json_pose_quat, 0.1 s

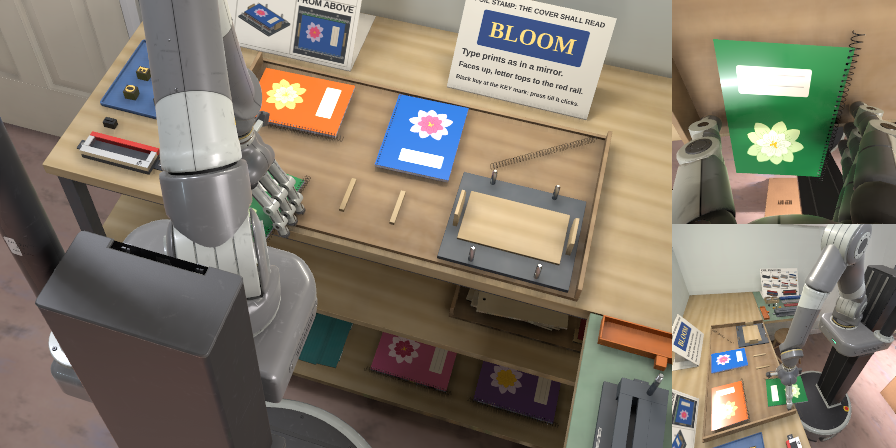R 415 142 29, -1 -1 -100, -14 -99 1, 152, tips 0 -97 174, 30 94 176, 0 94 176, -30 94 176. Base. Camera -464 -345 1303, 56 20 -81, 32 -95 -1
{"arm": {"position": [0.415, 0.142, 0.029], "rotation": [0.005, 0.997, -0.071, -0.003], "gripper": 0.152, "thumb": [0.000, -0.097, 0.174], "index": [0.030, 0.094, 0.176], "middle": [0.000, 0.094, 0.176], "ring": [-0.030, 0.094, 0.176]}, "base": [0.000, 0.000, 0.000]}

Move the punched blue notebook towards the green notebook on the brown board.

{"arm": {"position": [0.415, 0.141, 0.033], "thumb": [0.000, -0.097, 0.173]}}
